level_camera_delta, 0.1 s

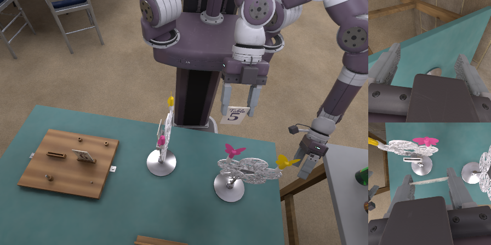R 161 429 319, -1 86 -52, -100 0 1, 55. L 472 733 285, -26 76 -60, -30 -65 -70, 92. Base. Camera 829, 5 84 54, 100 -6 0

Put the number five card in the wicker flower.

R537544469495509497496 L500500500500500500500
